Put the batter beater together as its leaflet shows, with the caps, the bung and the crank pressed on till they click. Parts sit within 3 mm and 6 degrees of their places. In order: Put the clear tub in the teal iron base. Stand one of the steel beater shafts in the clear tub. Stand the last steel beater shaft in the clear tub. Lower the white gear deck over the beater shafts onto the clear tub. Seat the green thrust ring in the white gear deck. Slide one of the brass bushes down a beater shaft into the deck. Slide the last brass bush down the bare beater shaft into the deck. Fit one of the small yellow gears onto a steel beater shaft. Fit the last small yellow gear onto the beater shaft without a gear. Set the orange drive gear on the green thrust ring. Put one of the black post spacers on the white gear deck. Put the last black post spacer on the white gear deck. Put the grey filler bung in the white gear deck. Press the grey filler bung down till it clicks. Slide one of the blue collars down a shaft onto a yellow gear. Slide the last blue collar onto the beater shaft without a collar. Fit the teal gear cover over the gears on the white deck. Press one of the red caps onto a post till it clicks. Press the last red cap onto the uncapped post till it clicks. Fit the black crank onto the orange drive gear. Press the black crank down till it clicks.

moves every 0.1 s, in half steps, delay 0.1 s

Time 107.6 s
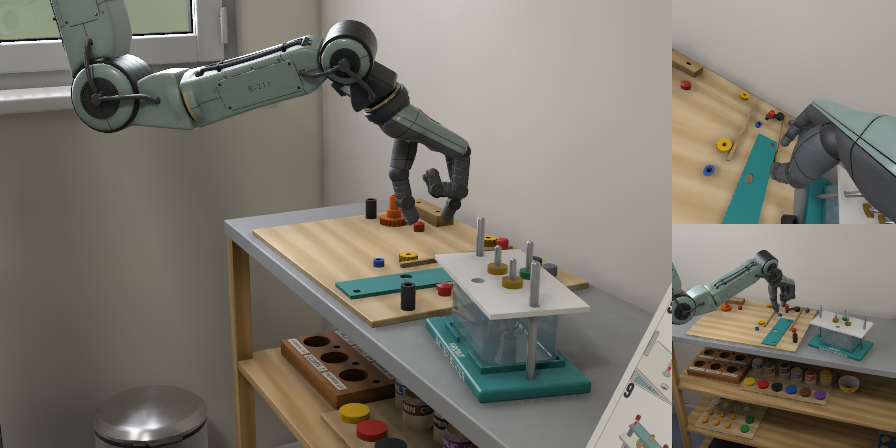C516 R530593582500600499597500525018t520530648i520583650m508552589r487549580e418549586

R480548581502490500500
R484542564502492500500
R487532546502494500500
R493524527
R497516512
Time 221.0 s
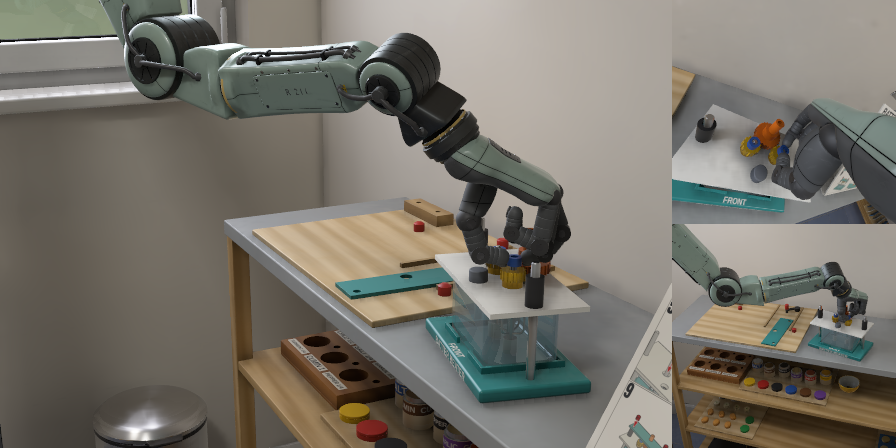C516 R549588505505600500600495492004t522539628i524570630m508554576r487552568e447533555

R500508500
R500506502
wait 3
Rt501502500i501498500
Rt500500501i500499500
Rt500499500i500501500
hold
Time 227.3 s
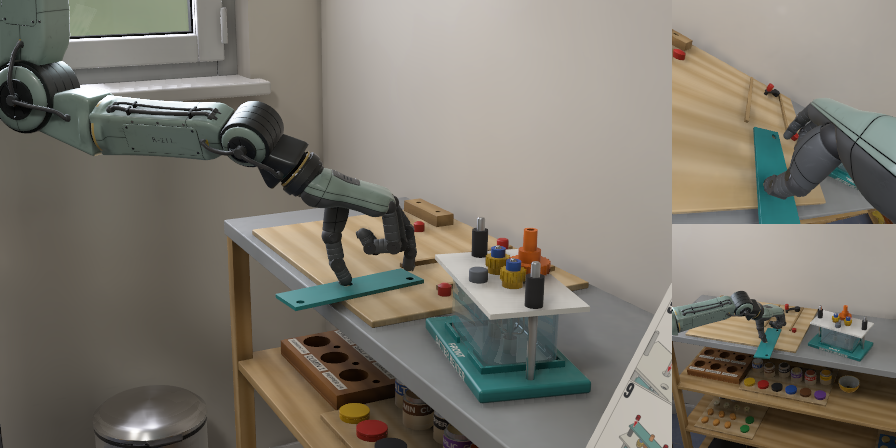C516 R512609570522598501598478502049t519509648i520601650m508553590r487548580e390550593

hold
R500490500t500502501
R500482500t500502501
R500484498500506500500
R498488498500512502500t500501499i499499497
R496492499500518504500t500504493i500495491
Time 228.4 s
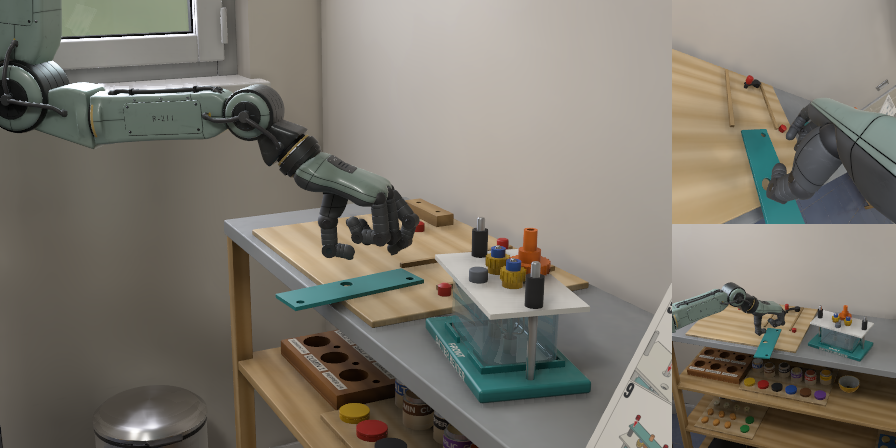C516 R510605568516599495594484469027t522525629i522588630m508553590r487548580e387549592

R493502493501538506500i500496500
R493502493501538506500t500501500
R491504493503538506500t500502500i500498500
R491506493503538506500i500498499
R493506493503536506500t501505499i501495498m500500497r500500498
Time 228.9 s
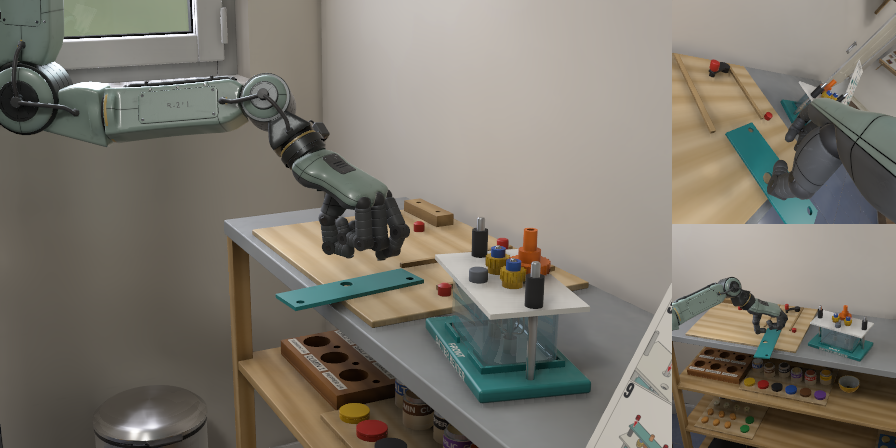C516 R507606566509599493577489437022t522528629i523584630m508553590r487548580e390550590

R493506493505536505500t500499500i500501500m499500500r500500501
R493508493505536505500t500500501i500502501m500500501r500500501
R493508493504536503500r500500501
R493510495502530504500
R495510495502524504500t500500499
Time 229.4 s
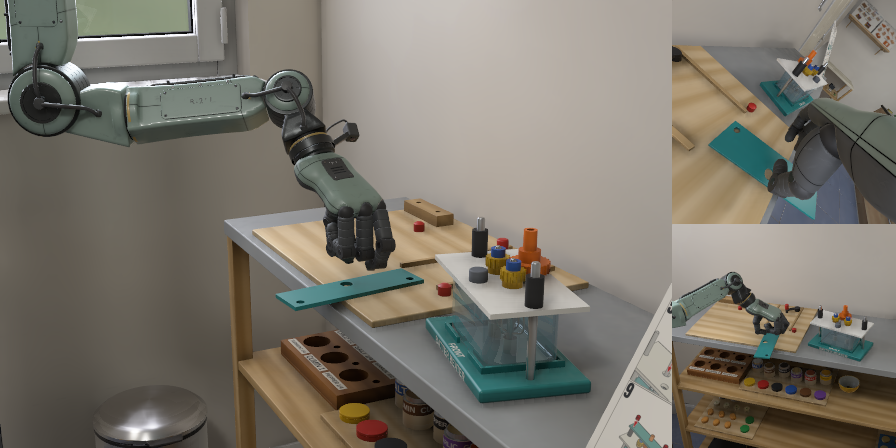C516 R505608564503600495552494415021t522529629i523584630m508553590r487548580e397550589

R496510497502516502500
R498508498502510502500
R500504500
R500502500
hold
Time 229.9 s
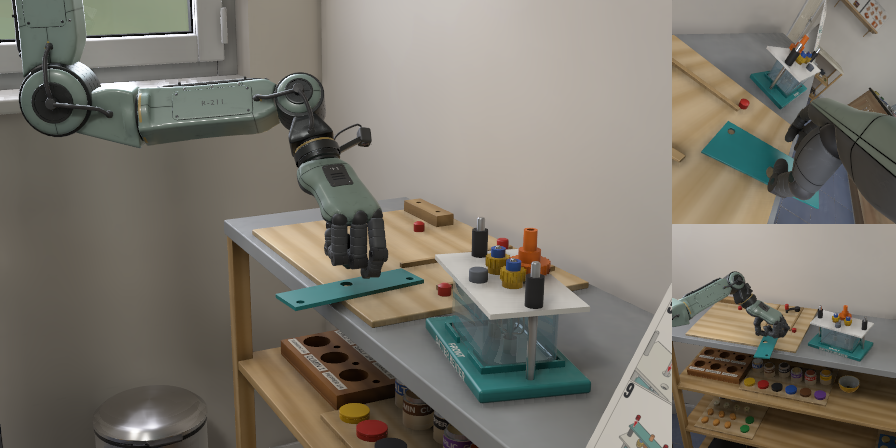C516 R504610563502600497544496410021t522529628i523584630m508553590r487548580e400550589

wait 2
R500506500500498500500
R500512498500494500500
R498522496500492500500
R498528496500492500500
R500528498500494500500
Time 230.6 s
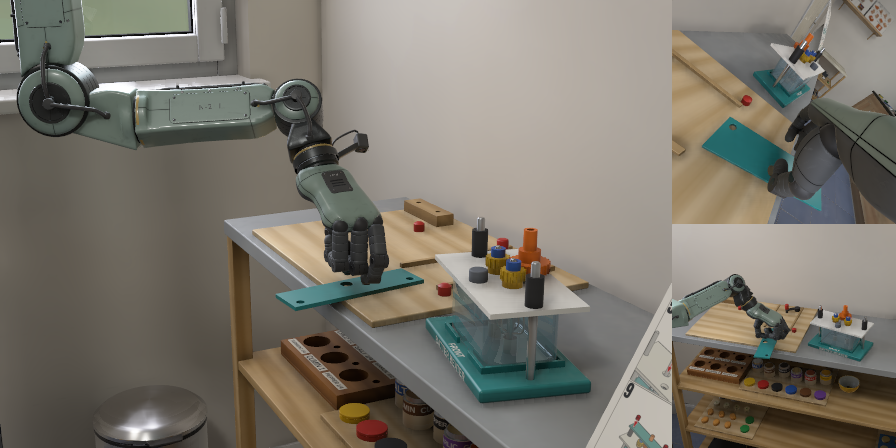C516 R504613563502600497548497413021t522529628i523584630m508553590r487548580e399550589

R500522500
R500512500
Rt500499501i500498500
Ri500495500
hold
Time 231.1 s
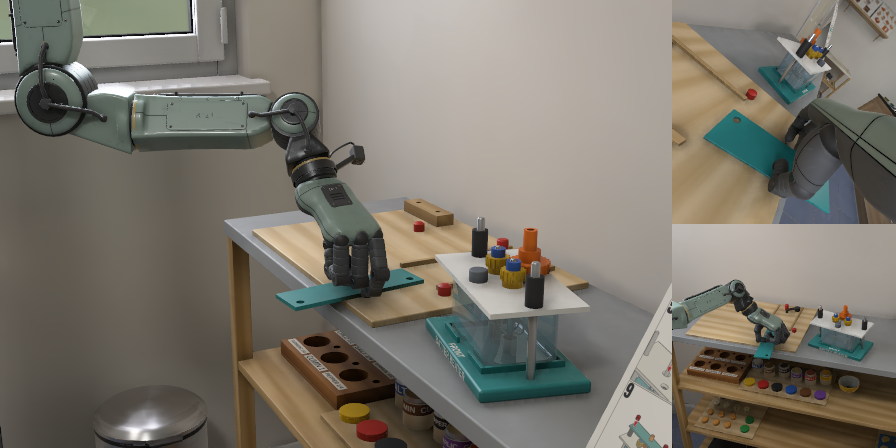C516 R504616563502600497550497414020t522529628i523583630m508553590r487548580e399550589

Ri500495500
Ri501495500
Ri501495500
Ri500495500
Rt500501501i500498499m500500499
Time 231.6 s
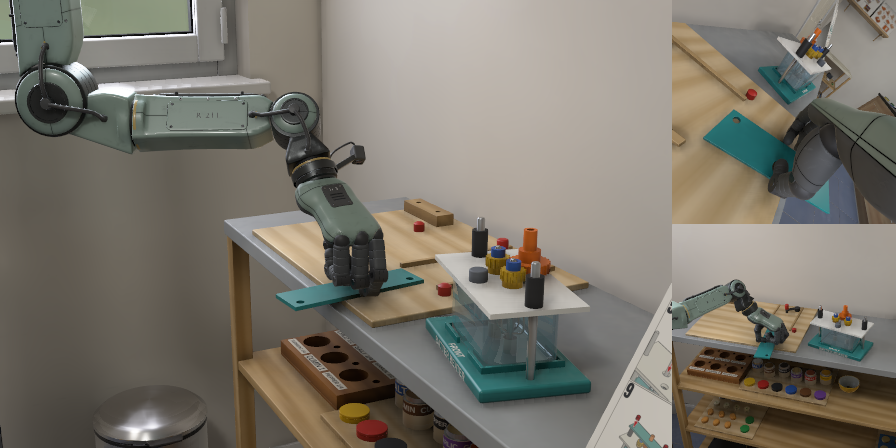C516 R504616562502600498550497414017t522528628i523576631m508553590r487548580e399550589

Rt501504500i501497498m500500496r500500497
Ri501496497r500500496
Rm500500496
Rt500502499m500500496r500500496
Rm500500496
Rm500500496r500500497
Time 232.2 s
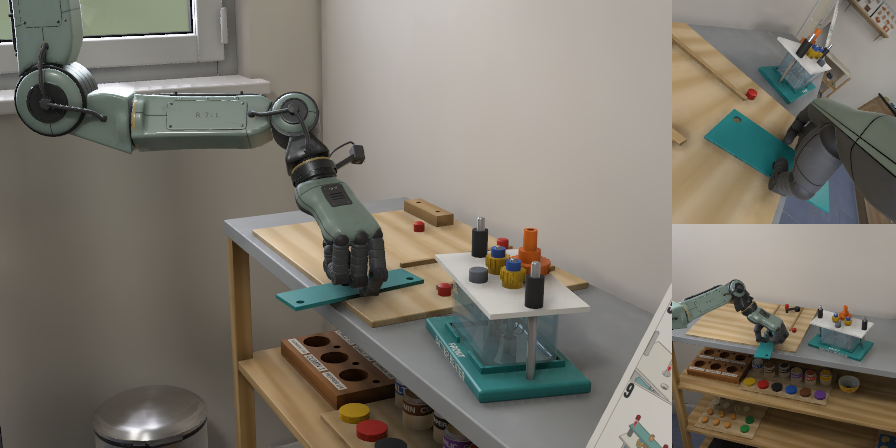C516 R504616563502600498550497414016t522530629i524578631m508553583r487549575e399550589

Rm500500496r500501497
hold
Rm500500497r500501497
Rm500501497r500501497
hold
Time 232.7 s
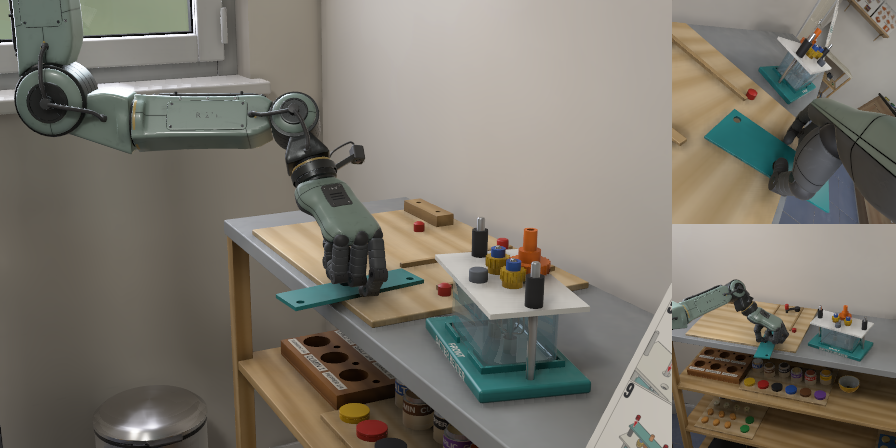C516 R504616563502600498550497414016t522530629i524578631m508553578r487550570e399550589

hold
R502500500500500500500m500500499r500502499
hold
hold
hold
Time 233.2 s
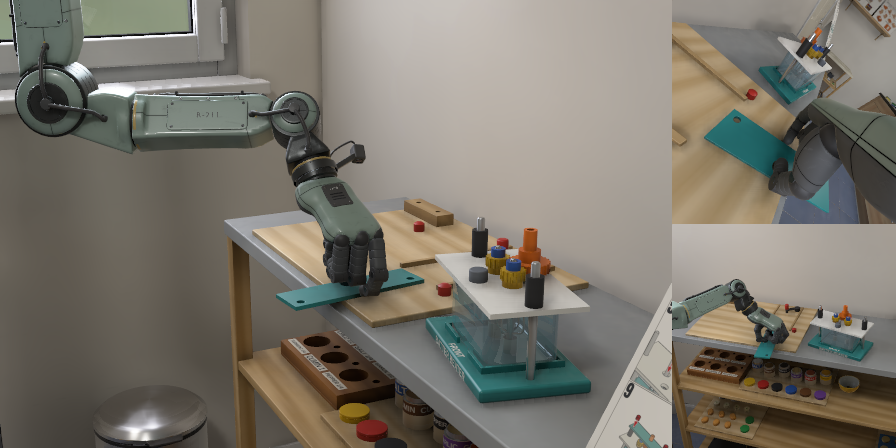C516 R504616563501600498550498414016t522530629i524577631m508554576r487552568e399550589

hold
R500502500i500496498
Rt500501500i500499500
Rt500499500i500501500
hold
Rt500498500i500501500
Rt500498500i500502500
Rt500495501i500504500
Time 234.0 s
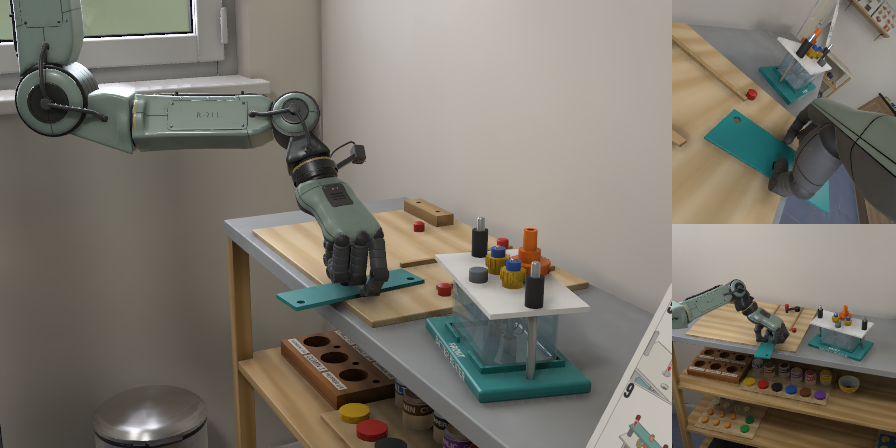C516 R504616563502600498550497414017t522530628i523579631m508554576r487552568e399550589

Rt500495501
Rt500495501
Rt500496501
R498502500t500496501
R498496500498500500500
R498488500
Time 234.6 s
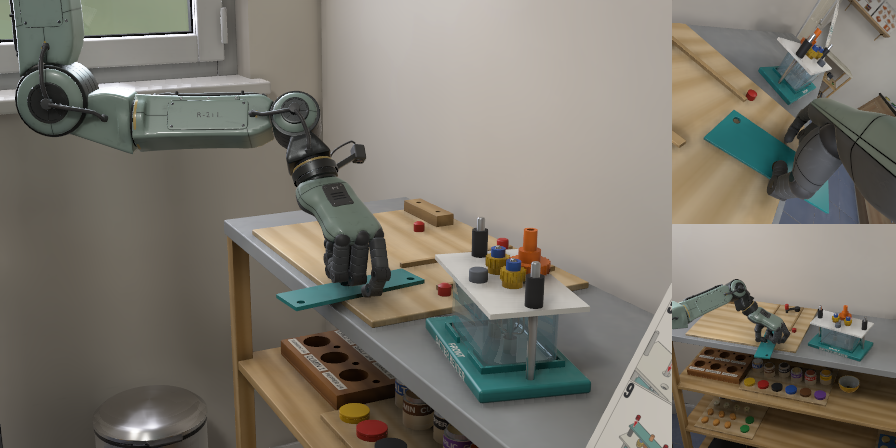C516 R504616563502600498550497414024t522525629i523582631m508554576r487552568e399550589

R500474500498500498500
R502464500t500503500i499502500m500499506r500498505
R502474498t500504499i499502499m500498509r500497508
R502488498t500505499m500498509r500497508
Rm500500507r500499506
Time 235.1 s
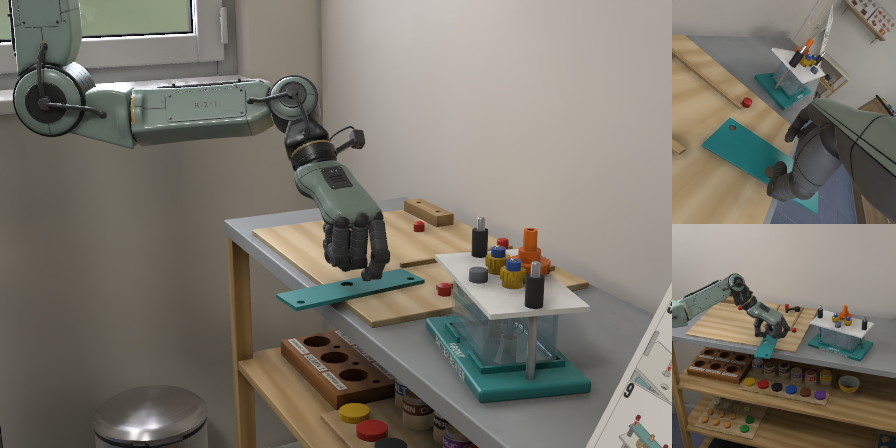C516 R504610562502600497550496414023t522527629i522584631m508552583r487549574e398550589

Rm500501505r500499504
hold
hold
Rr500500501
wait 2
R500508502
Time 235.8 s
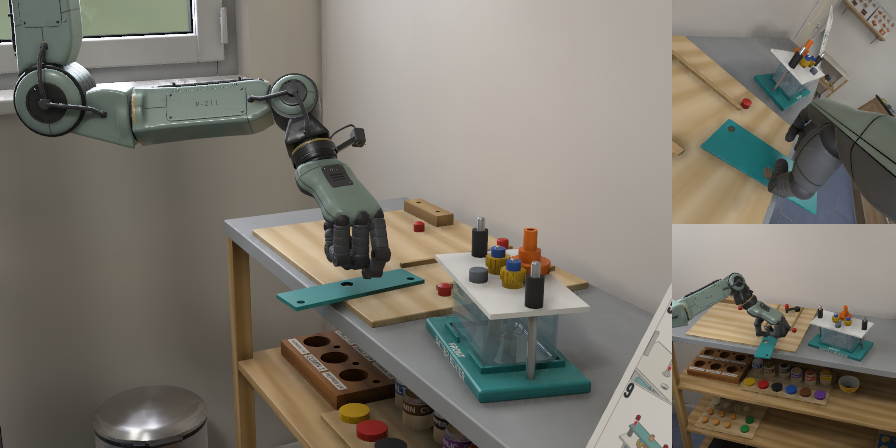C516 R504609562502600497550496414021t522529628i522584630m508552589r487548580e398550589

R500516502
R498524500
R498532500
R500528500
R500518500
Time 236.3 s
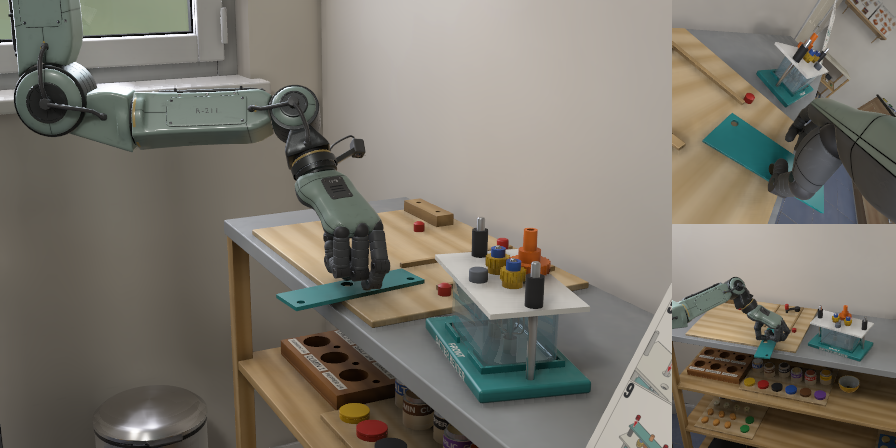C516 R504616563502600497550496414021t522529628i522584630m508552589r487548580e398550589

R500508500
hold
Ri500497500
Ri501495500
hold
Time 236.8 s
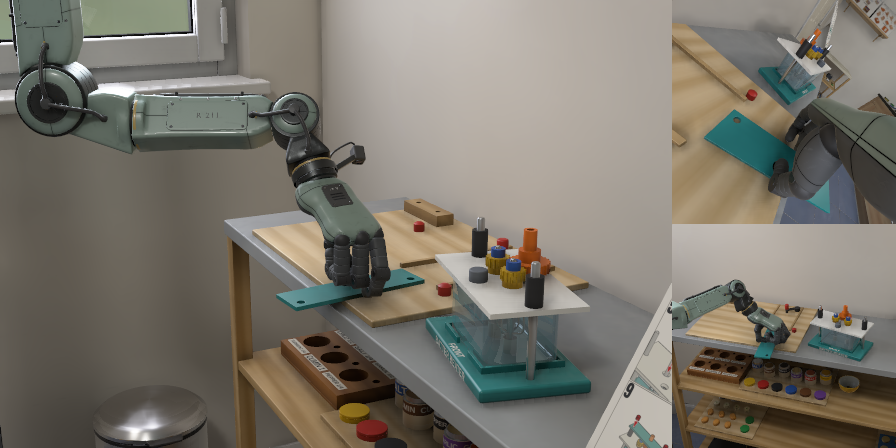C516 R504616563502600497550497414020t522529628i523583630m508552589r487548580e399550589

Ri501495500
Ri500495500
Ri500495500
Ri499500500
Rt501502500i501498499r500500499
Rt501504500i501496498m500500496r500500496
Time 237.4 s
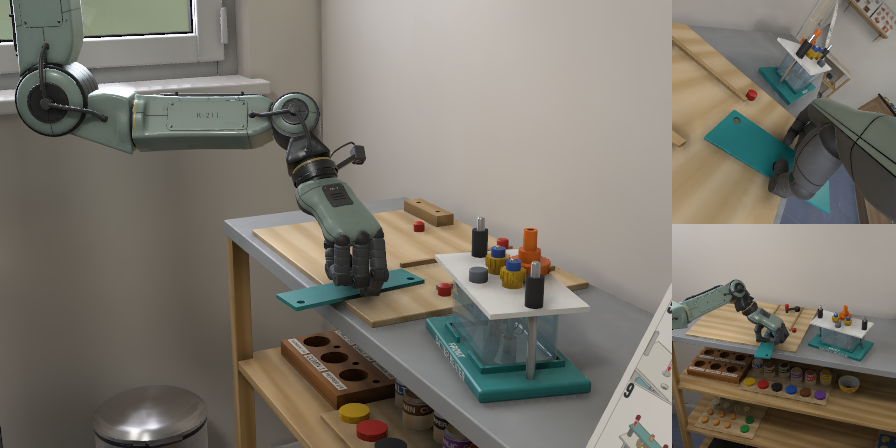C516 R505616563502600497550497414017t522529628i523577631m508552589r487548580e399550589

hold
Rm500500496r500500496
Rm500500496r500500497
R500508498m500500496r500500497
Rm500500496r500501497
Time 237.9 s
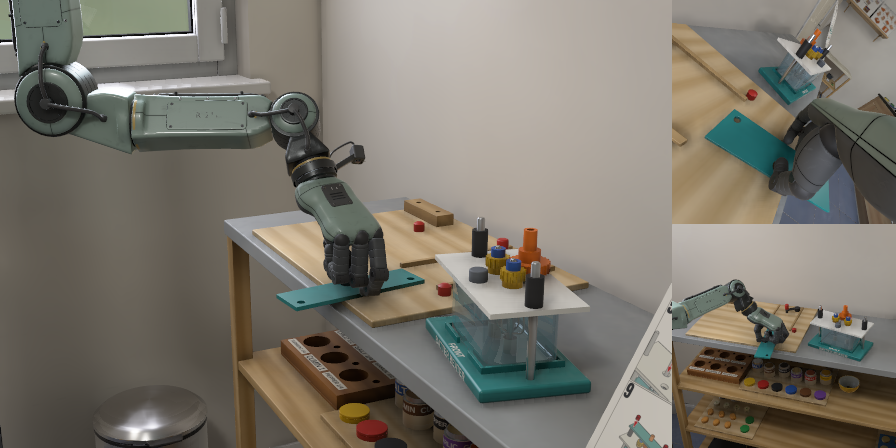C516 R504616563502600497550497414015t522531629i524578631m508553584r487548574e399550589

hold
R500506498m500500496r500501497
R500502498
R498500502498502500500m500501497r500501497
R495500511498506500500
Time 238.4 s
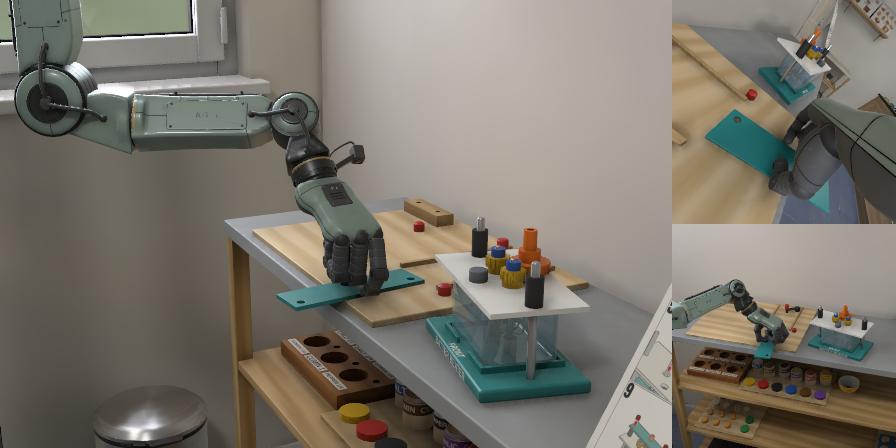C516 R504616563502600497550497414015t522531629i524578631m508553577r487550570e398550589

R491500521498510500500
R486500534498516500500m500501499r500502499
R481500541500524500500
R481500541500532500500
R481500539500536500500
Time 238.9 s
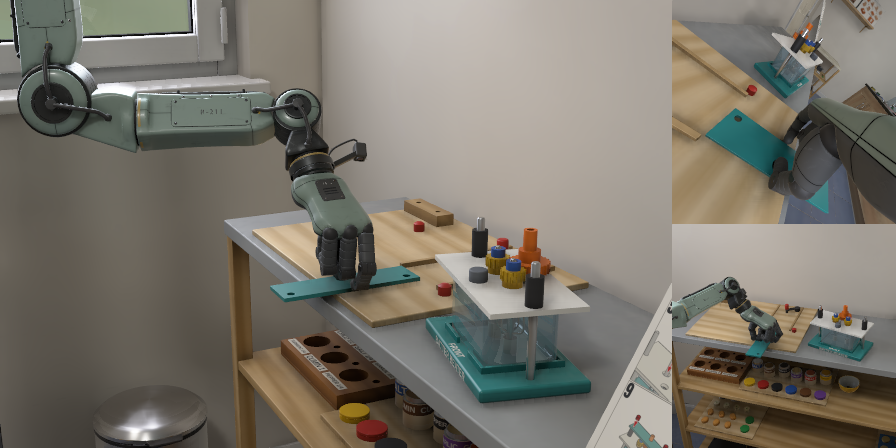C516 R500616571502600496535496407016t523531629i524578631m508554576r487552567e400550589

R481500539500536500500
R479500543500536502500
R479500545502536502500
R481502543502532502500
R482500536500526502500
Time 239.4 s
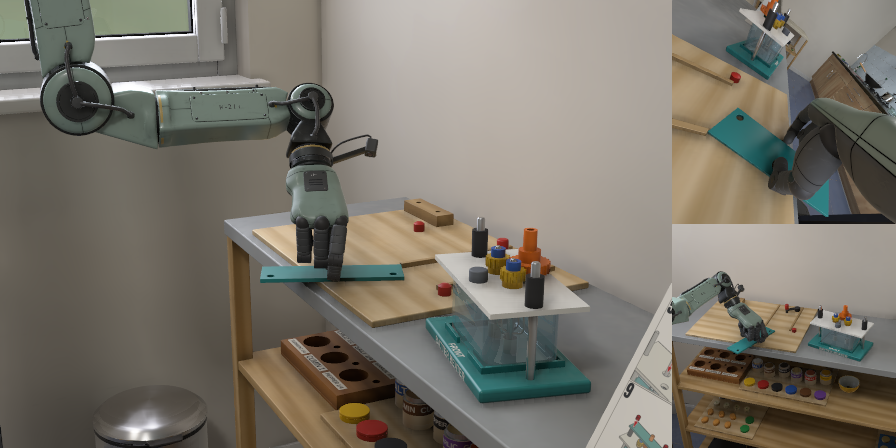C516 R494616582501600496502496400016t523531629i523578631m508554576r487552567e407550591

R485500526500520502500
R490500517502514502500t498502498
R495500511
hold
R500500500
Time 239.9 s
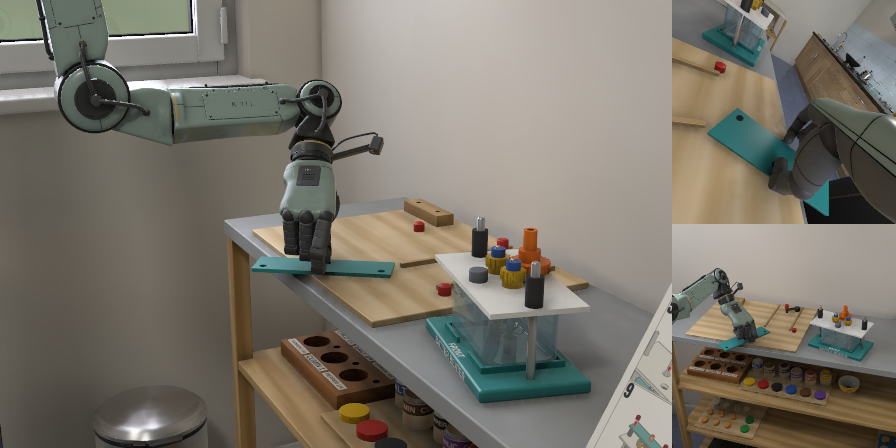C516 R492616587500600496489496401016t522531629i523578631m508554576r487552567e410550592

hold
hold
Rt499501499i500497499
Rt501500500i500499500
Rt500499500i500501500
hold
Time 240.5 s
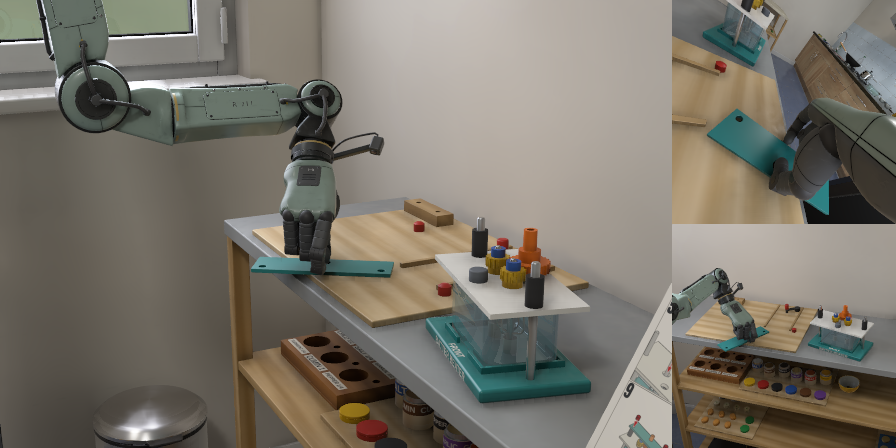C516 R492616587500600496489496401017t522531629i523578631m508554576r487552567e410550592

Rt500498500i500502500
Rt500497500i500504500m500499503r500499502
Rt500496500i499505500
Rr500499502
Rt500497500
hold
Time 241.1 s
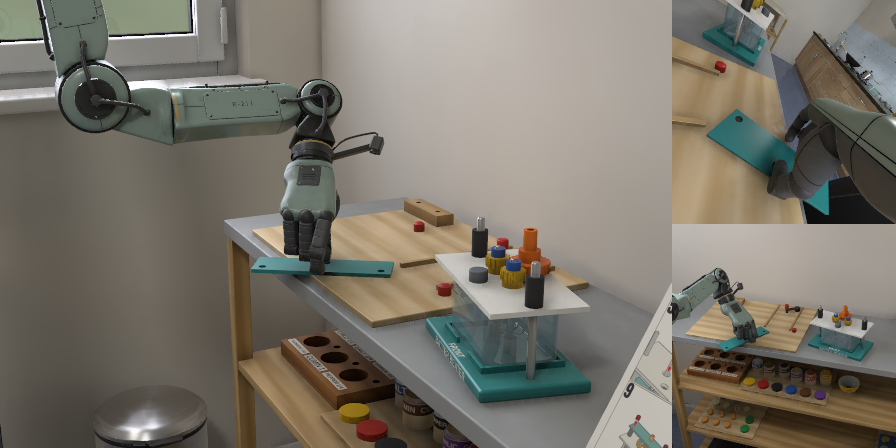C516 R492616587500600496489496401024t522526628i522584631m508553579r487551570e410550592

R500498500
R500490500
R500478500t500500501m500500502r500499502
R500466500t500502500i500500499m500499506r500498505
R500464500t500503500m500500507r500499506
R500472500m500500507r500499506
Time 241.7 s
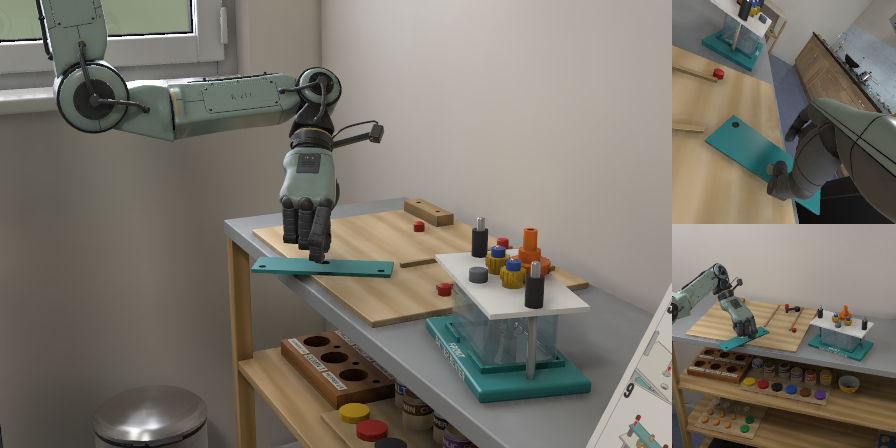C516 R491609587500600496489496401023t522527629i522584630m508553584r487549574e409550592

R500484500m500500505r500499505
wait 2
Rm500500501
hold
Rt500499501i500501502m500500501
Rt501494510i500510512m499501514
Rt501479519i501525519m498517541
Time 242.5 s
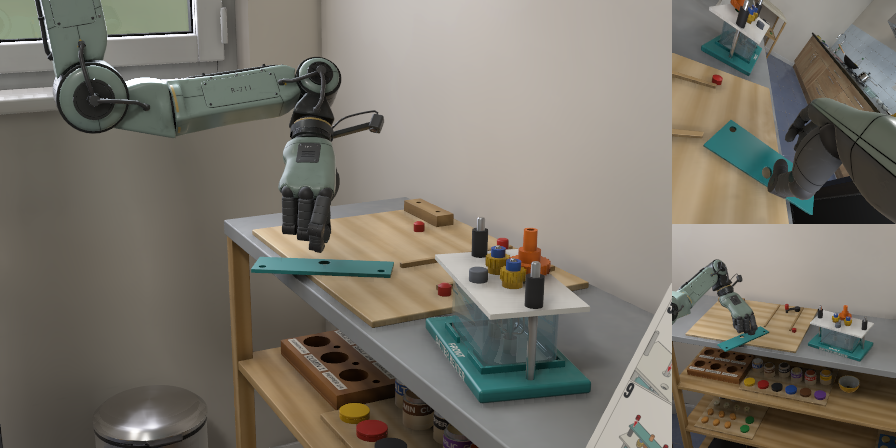C516 R491607587500600496489496401022t522528630i522585632m508553590r487548579e409550592

Rt501468517i505534515m499543554
Rt499468508i506525506m501568542
Rt497481500i507510500m502555518
Rt497491499i504505499m501531503
Rm501510499
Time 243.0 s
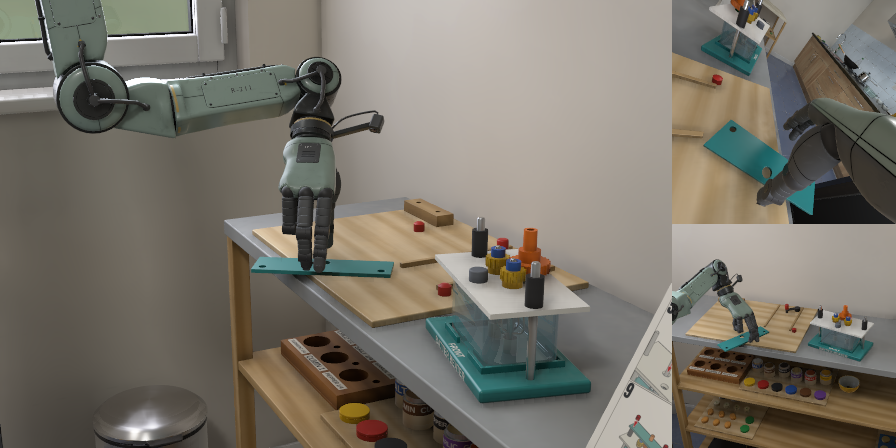C516 R491607587500600496489496401112t521490648i529621650m508620650r487548579e409550592

hold
Rt499499500m500501500
hold
R502500500t500508501i500497501m500496500
R504500500500496500500t500512501i500493501m500492500
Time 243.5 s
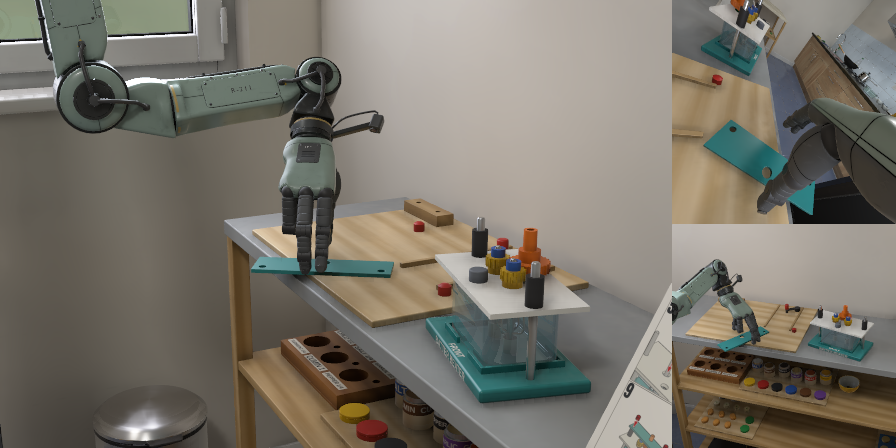C516 R492607587500600496489496401115t519487647i530625649m508625650r487548579e409550592

R508500501500488500500t500513501i500490501m500490500
R512498503500482500500i500490500m500490500
R516498502500476500500t500506500i501491499m500490500
R520498502500470500500i501490499m500489500
R522498501500464500500t500501498i500490500m500490500
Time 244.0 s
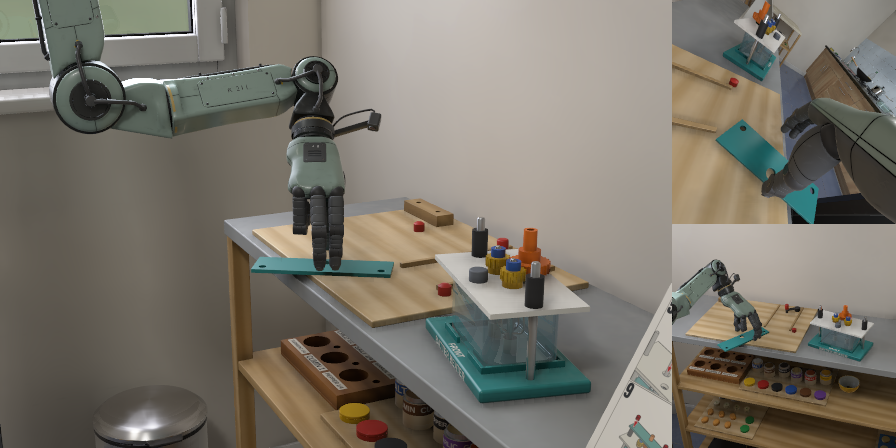C516 R495607588500600496508496400085t520504649i531608650m508608650r487548579e408550591

R522498501502462498500t500503500i500496500m500495500
R520498502502464498500t500505500i500497500m500497500
R518498502500464500500t500505500
R518496502500462500500t500504500
R516498500500462498500t500503500i500497500m500498500
